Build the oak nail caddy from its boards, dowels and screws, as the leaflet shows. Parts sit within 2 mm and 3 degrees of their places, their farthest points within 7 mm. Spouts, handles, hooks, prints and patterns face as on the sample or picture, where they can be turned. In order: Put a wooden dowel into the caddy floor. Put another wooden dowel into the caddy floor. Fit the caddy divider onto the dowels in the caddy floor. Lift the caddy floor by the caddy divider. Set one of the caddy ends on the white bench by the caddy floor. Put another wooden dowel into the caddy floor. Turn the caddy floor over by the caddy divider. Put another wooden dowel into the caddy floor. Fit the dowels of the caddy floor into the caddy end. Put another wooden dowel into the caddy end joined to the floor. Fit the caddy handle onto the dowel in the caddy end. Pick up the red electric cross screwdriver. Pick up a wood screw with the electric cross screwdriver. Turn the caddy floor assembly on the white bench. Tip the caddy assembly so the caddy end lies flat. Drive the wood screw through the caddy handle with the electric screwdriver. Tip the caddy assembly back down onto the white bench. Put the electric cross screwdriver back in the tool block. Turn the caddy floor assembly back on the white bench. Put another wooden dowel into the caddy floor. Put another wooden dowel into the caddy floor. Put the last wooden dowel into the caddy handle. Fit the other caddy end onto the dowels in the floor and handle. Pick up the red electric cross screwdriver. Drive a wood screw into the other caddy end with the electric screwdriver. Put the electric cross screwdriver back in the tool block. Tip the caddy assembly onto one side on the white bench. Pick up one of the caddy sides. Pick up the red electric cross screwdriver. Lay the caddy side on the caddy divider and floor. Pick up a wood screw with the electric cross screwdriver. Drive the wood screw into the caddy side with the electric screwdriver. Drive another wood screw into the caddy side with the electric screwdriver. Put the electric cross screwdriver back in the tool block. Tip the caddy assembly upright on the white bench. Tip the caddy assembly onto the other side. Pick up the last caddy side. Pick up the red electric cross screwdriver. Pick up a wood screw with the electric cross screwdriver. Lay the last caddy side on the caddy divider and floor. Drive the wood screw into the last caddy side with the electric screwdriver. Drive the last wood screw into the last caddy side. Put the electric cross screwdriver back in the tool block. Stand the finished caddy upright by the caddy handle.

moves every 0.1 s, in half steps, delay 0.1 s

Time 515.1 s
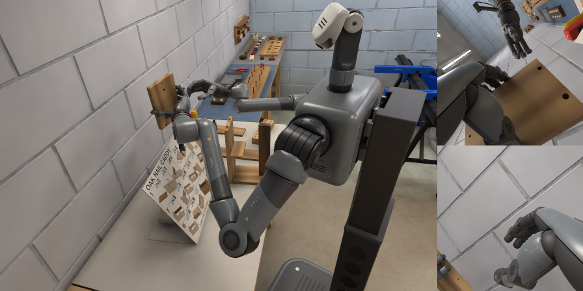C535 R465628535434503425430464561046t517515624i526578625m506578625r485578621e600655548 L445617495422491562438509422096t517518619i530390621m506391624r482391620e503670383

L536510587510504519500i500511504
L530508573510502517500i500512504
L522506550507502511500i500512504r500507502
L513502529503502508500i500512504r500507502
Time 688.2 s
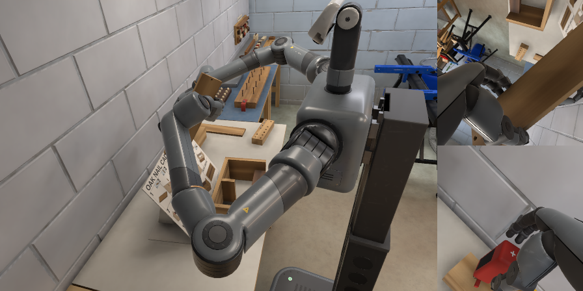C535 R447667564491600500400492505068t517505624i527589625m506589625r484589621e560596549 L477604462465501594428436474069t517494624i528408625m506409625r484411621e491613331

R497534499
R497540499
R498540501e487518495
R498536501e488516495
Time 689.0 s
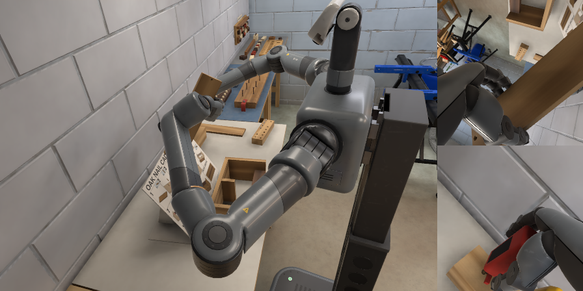C535 R446681564492600499400492502068t517505624i527589625m506589625r484589621e556604547 L477604462465501594428436474069t517494624i528408625m506409625r484411621e491613331

R500500500
R502500499500498500500
hold
hold
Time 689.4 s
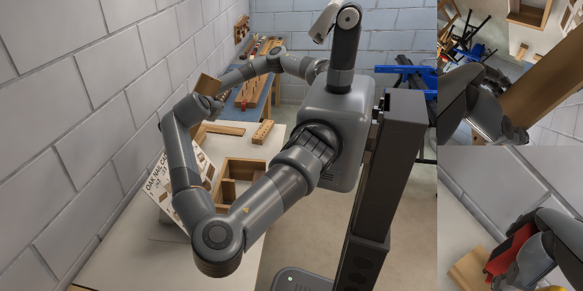C535 R446682564492600499400492501068t517505624i527589625m506589625r484589621e555604547 L477604462465501594428435474069t517494624i528408625m506409625r484411621e491613331

hold
Rt500502500i500499500m500497500r500497500
Rt500504500i500496500m500495500r500495500
Rt500504500m500495500r500495500
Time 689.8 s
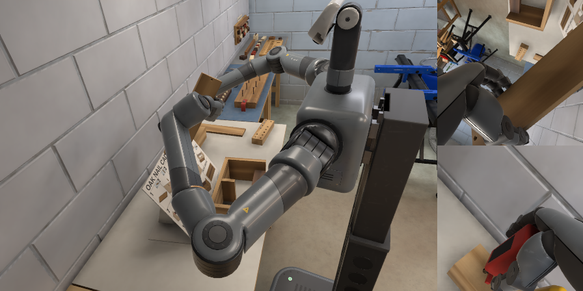C535 R446682564492600499400492501067t517505624i527589625m506589625r484589621e555604547 L477604462465501594428436474069t517494624i528408625m506409625r484411621e491613331

Rt500504500i500496500m500495500r500495500 Lt501463494i498525499r500506500
R500500500t500504500i500496500m500495500r500495500
Rt500504500i500496500m500495500r500495500
Rt500504500i500496500m500495500r500495500
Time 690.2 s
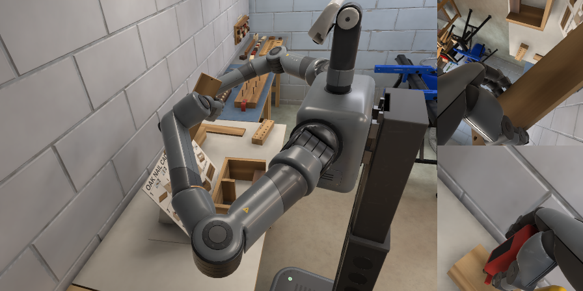C535 R446682565492600499400492501055t517510624i527583625m506581625r484582621e555604547 L477604462465501594428436474069t517494624i528408625m506409625r484411621e491613331

Rt500504500i500495500m500495500r500495500
Rt500504500i500495500m500495500r500495500
Rt500504500i500495500m500495500r500495500
Rt500504500i499494500m500495500r500495500
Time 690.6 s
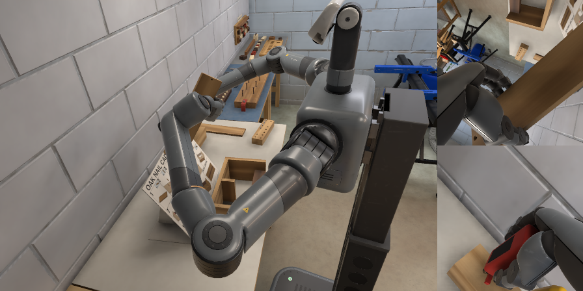C535 R446682565492600499400492501046t517514624i526578625m506576625r485576621e555604547 L477604462465501594428436474069t517494624i528408625m506409625r484411621e491613331

Rt500504500i499494500m500495500r500495500
Rt499500500i499494500m500499500r500495500
Ri499494500r500495500
Rt500511499i500494499m500496499r500495500
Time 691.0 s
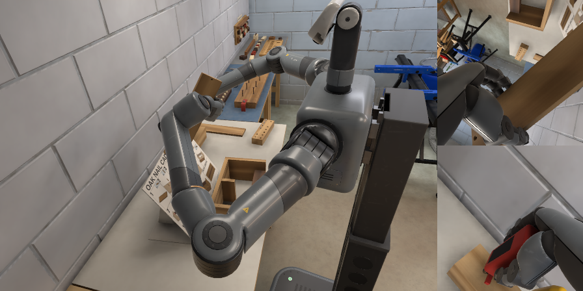C535 R446682564492600499400492501040t517516624i526572625m506572625r485569621e555604547 L477604462465501594428435474069t517494624i528408625m506409625r484411621e491613331

Rt503533491i499484495m500490497
Rt506550480i498474490m500485495
Rt507553475i498471488m500484494
R500498500t508552475i497468487m500481493r500497500
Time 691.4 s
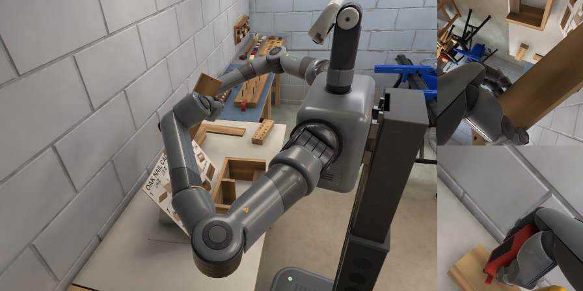C535 R446682565492600499400492501036t516519623i526571625m506572625r486566621e555604547 L477604462465501594428436474069t517494624i528408625m506409625r484411621e491613331

Rm500480493r500496499
hold
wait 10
Rt510551475r500497500
hold
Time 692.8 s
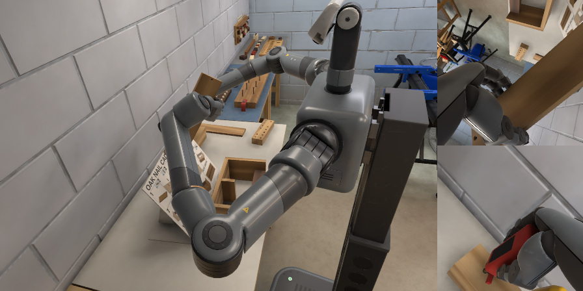C535 R446682565492600499400492501035t516520623i526571625m506572625r486565621e555604547 L477604462465501594428435474069t517494624i528408625m506409625r484411621e491613331

R500494500
R500488500
R499478498
R501470497
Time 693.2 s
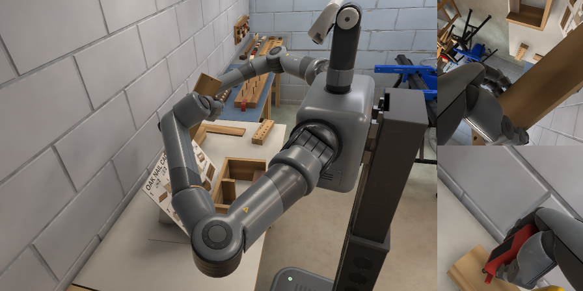C535 R446681565492600499400492501035t517520624i526571625m506572625r486565622e556604547 L477604462465501594428436474069t517494624i528408625m506409625r484411621e491613331

R502460499
R502450499
R499444498
R502442499
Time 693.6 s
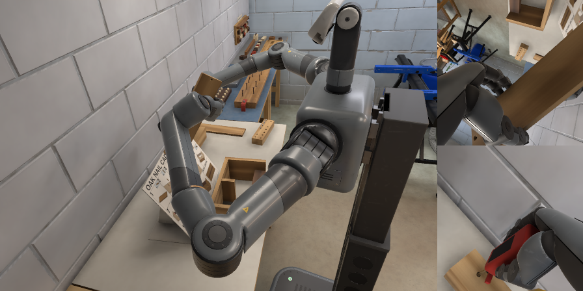C535 R446671565492600499400492501035t517520624i526571625m506572625r486565622e558599548 L477604462465501594428435474069t517494624i528408625m506409625r484411621e491613331

R509444500498498501500e516474505 Li498525499r499506500
R518450505498496501500e523474506 Li498525499r499506500
R541462511500490500500e536480514 Li498525499r499506500
R562474518500482500500 Li498525499r499506500
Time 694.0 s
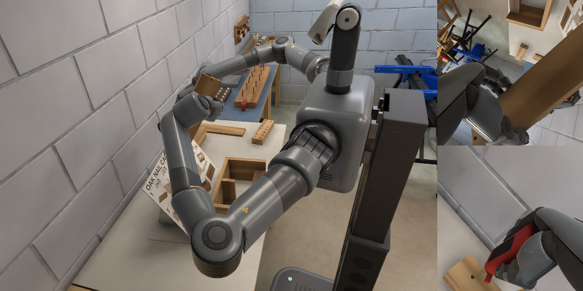C535 R450661566492600499400492497035t517520624i526571625m506572625r486564622e563594550 L477604462465501594428436474069t517494624i528408625m506409625r484411621e491613331

R583488524500476500500 Li498525499r499506500
R594496528500474500500 Li498525499r499506500
R599498529500472500500 Li498525499r499506500
R601498528500472500500 Li498525499m501513498r499506500
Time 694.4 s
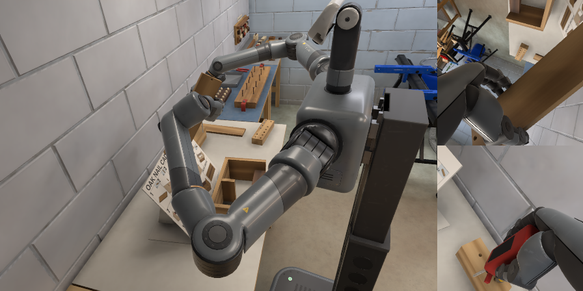C535 R467659571491600498402491481035t517520624i526571625m506572625r486564622e575594553 L477604462465501594428435474069t517494624i528408625m506409625r484411621e491613331

R600498527499472498500 Li498525499m501513498r499506500
R601498528499472498500 Li498525499m501513498r499506500
R601500528499470498500e552492497 Lm501513498r499506500
R601500528499472498500e543488497 Lm501513498r499506501
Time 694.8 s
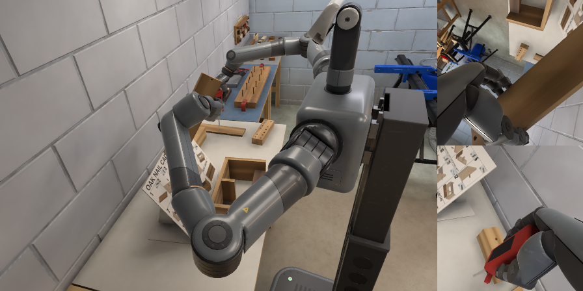C535 R488659577492600497408491461035t518520624i526571625m506572625r486564622e590594554 L477604462465501594428436474069t517494624i528408625m506410625r484411621e491614331

R601498528499472498500 Lm501513498r499506501
R602498530499472498500 Lm501513498r499505500
R601500528499472498500 Lm501513498r499505500
R601500528499472498500 Lm501513498r499505500
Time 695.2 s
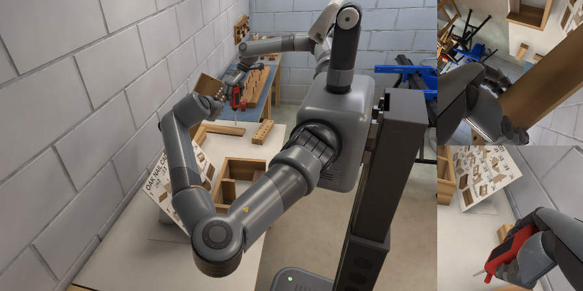C535 R510659583493600496419492442035t518520624i526571625m506572625r486564622e599591553 L477604462465501594428435474069t517494624i528408625m506410625r484411621e491613331

R601500528499472498500 Li498525499r499505500
R599500529499472498500 Li498525499r499505500
R591504527500474500500 Li498525499r499505500
R580508523502478499500 Li498525499r499505500
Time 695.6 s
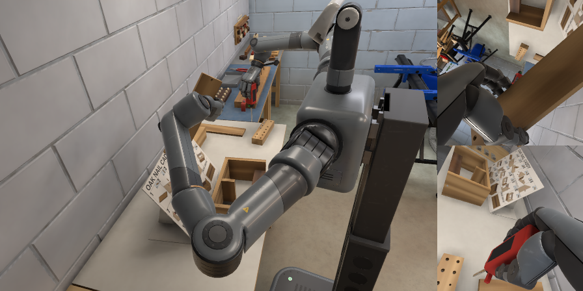C535 R533660590494600494434492425035t518520624i526571625m506572625r486564622e606590552 L477604462465501594428435474069t517494624i528408625m506410625r484411621e491613331

R559518516501484497500 Li498525499r499505500
R538528508499490498500 Li498525499r499505500
R517532503499494498500 Li498525499r499505500
R505530502 Li498525499r499505500
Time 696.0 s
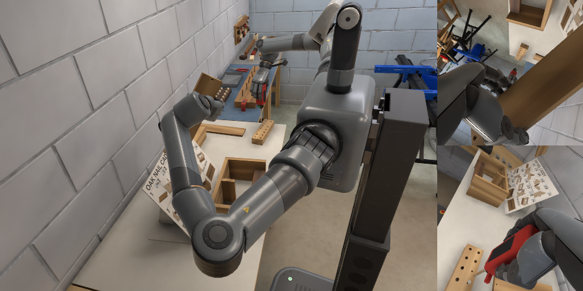C535 R542666593495600494441492420035t518520624i526571625m506572625r486564622e606592552 L477604462465501594428435474069t517494624i528408625m506410625r484411621e491613331

R502522499 Li498525499r499505500
R502512499 Li498525499r499505500
Li498525499r499505500
Li498525499r499505500
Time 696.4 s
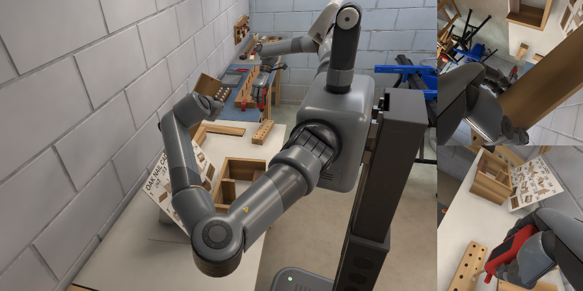C535 R542669593496600494441493419035t518520624i526571625m506572625r486564622e605593552 L477604462465501594428435474069t517494624i528408625m506410625r484411621e491613331

Li498525499r499505500
Lt502463494i498525499r499505500
Li498525499r499505500 E498500
Li498525499r499505500 E482500
Li498525499r499505500 E453500
Li498525499r499505500 E425500
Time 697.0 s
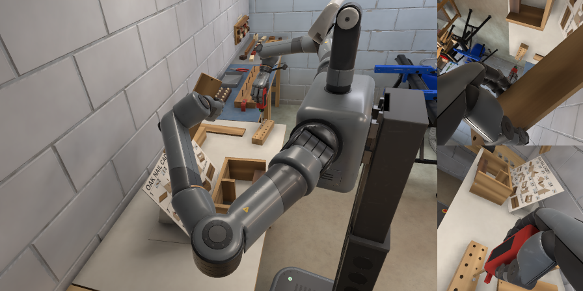C535 R542669593496600494441493419035t518520624i526571625m506572625r486564622e605594552 L477604462465501594428435474069t517495624i528409625m506410625r484411621e491613331

Li498525499r499505500 E411500
Li498525499r499505500 E420500
Li498525499r499505500 E447500
R501498499 Li498525499r499505500
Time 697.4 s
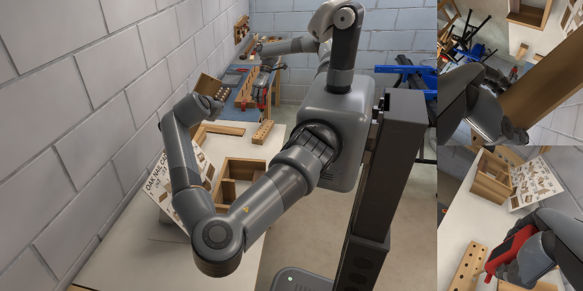C535 R542669593496600494441493419035t518520624i526571625m506572625r486564622e605594552 L477604462465501594428435474069t517495624i528409625m506410625r484411621e491613331

Li498525499r499505500
Li498525499r499505500
Li498525499r499505500
Li498525499r499505500
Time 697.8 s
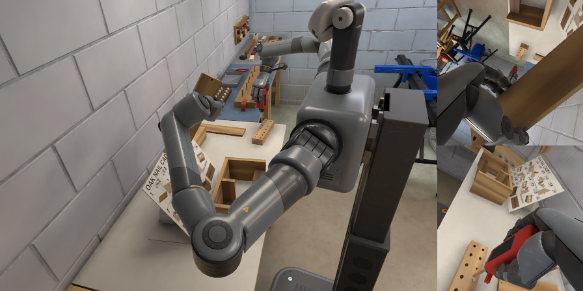C535 R543669593496600494441493419035t518520624i526571625m506572625r486564622e605594552 L477604462465501594428435474069t517495624i528409625m506410625r484411621e491613331

Li498525499r499505500
Li498525499r499505500
R498498499502500501500 Li498525499r499505500
R498500499 Li498525499r499505500
R498504499504500501500 Li498525499r499505500
R496506499506500502500 Li498525499m501512499r499505500
R497504498 Li498525499m501512499r499505500
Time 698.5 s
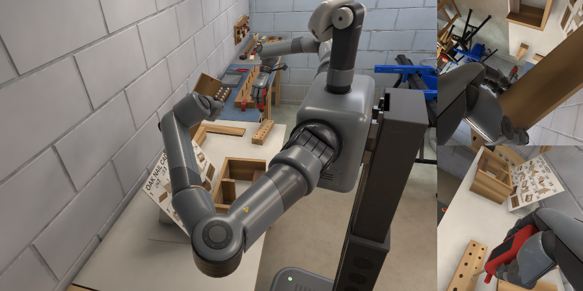C535 R542670593495600496441494419035t518520624i526571625m506572625r486564622e605593552 L477604462465501594428435474069t517495624i528409625m506410625r484411621e491613331

R498500499503500502500 Li498525499r499505500
Rt507551475r500497499 Li498525499r499505500
Li498525499r499505500
Li498525499r499505500
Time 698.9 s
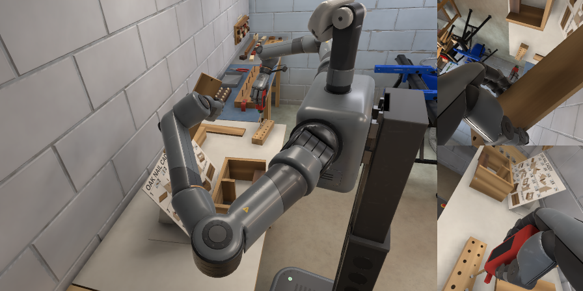C535 R541671593494600498441495419035t517520624i526571625m506572625r486564621e606593552 L477604462465501594428435474069t517495624i528409625m506410625r484411621e491613331

Li498525499r499505500
R501498498 Li498525499r499505500
Li498525499r499505500
R500500497 Li498525499r499505500
R500504497501502498500 Li498525499r499505500
R501506498 Li498525499r499505500
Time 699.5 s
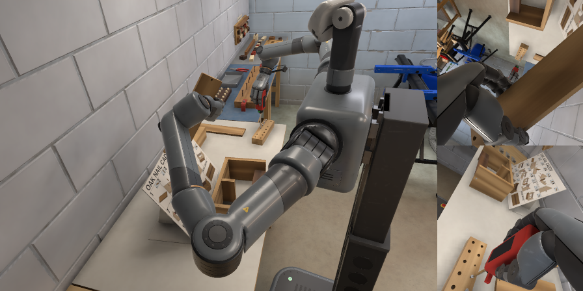C535 R541672593494600498441495419035t517520624i526571625m506572625r486564621e606593552 L477604462465501594428435474069t517495624i528409625m506410625r484411621e491613331

R501506498 Li498525499r499505500
R501508498 Li498525499r499505500
R501506498 Li498525499r499505500
R500506500 Li498525499r499505500
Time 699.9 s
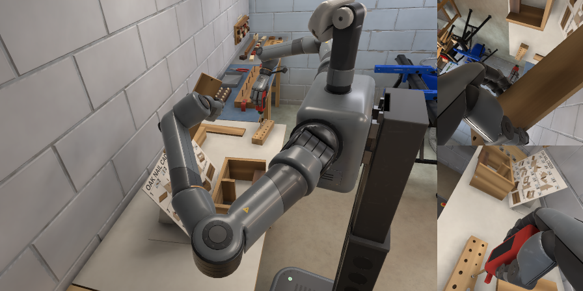C535 R541673593494600499441496420035t517520624i526571625m506572625r486564621e606594552 L477604462465501594428435474069t517495624i528409625m506410625r484411621e491613331

R500506500 Li498525499r499505500
Li498525499r499505500
R502498501 Li498525499r499505500
R502490501 Li498525499r499505500
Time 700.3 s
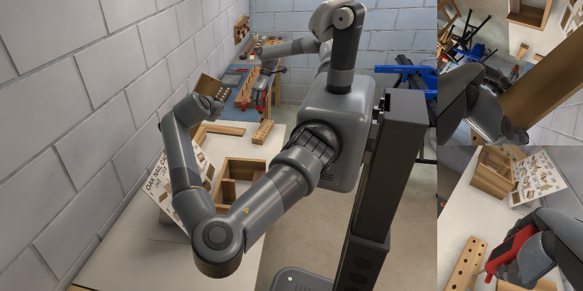C535 R541673593495600499441496420035t517520624i526571625m506572625r486564621e606594552 L477604462465501594428436474069t517495624i528409625m506410625r484411621e491613331

R500476500 Lt503463494i499525499r499505500
R500462497 Li499525499r499505500
R500454497 Li499525499r499505500
R500454497 Li499525499r499505500
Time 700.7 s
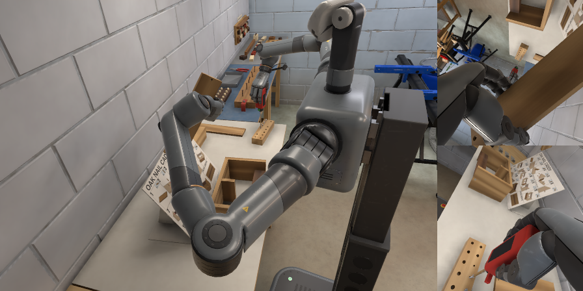C535 R541666593495600499441496420035t517520624i526571625m506572625r486564621e607591551 L477604462465501594428435474069t517495624i528409625m506410625r484411621e491613331

R501464498 Li499525499r499505500
R502476501 Li499525499r499505500
R500486500 Lt502463494i499525499r499505500
Li499525499r499505500
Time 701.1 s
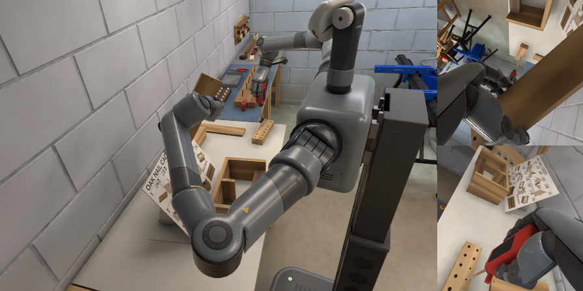C535 R541661593495600499441496420035t517520624i526571625m506572625r486564621e608590551 L477604462465501594428435474069t517495624i528409625m506410625r484412621e491613331

Li499525499r499505500
Li499525499r499505500
Li499525499r499505500
Li499525499m501512499r499505500
Lt501463494i499525499m501512499r499505500 E508500
Li499525499m501512499r498505500 E532500
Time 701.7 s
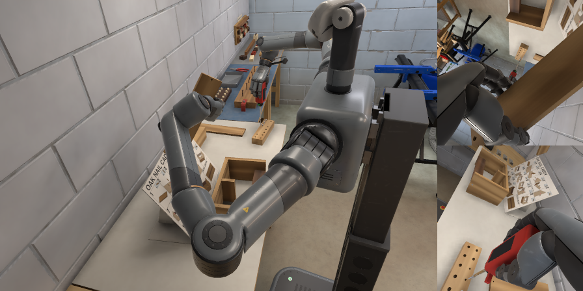C535 R541661593495600499441496420035t517520624i526571625m506572625r486564621e608590551 L477604462465501594428435474069t517495624i528409625m506410625r484412621e491613331

Li499525499r498505500 E562500
Li499525499r498505500 E585500
Li499525499r498505500 E587500
Li499525499r498505500 E568500
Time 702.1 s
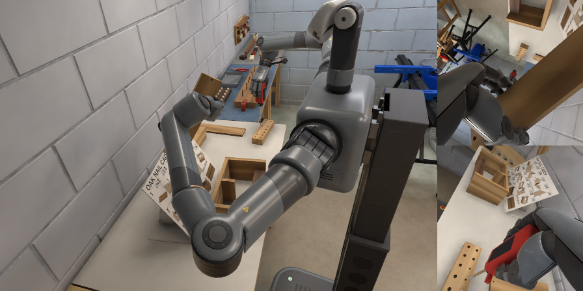C535 R541661593495600499441496420035t517520624i526571625m506572625r486564621e608590551 L477604462465501594428435474069t517495624i528409625m506410625r484411621e491613331

Li499525499r498505500
Li499525499r498505500
Li499525499r498505501
Li499525499r498505501
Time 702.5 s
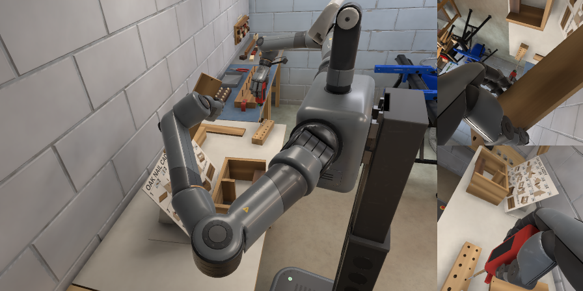C535 R541661593495600499441496420035t517520624i526571625m506572625r486564621e608590551 L477604462465501594428435474069t517495624i528409625m506410625r484411621e491613331

Li499525499r498505500
Li499525499r498504500
Li499525499r498504500
L502502499498500501500i499525499r498505500
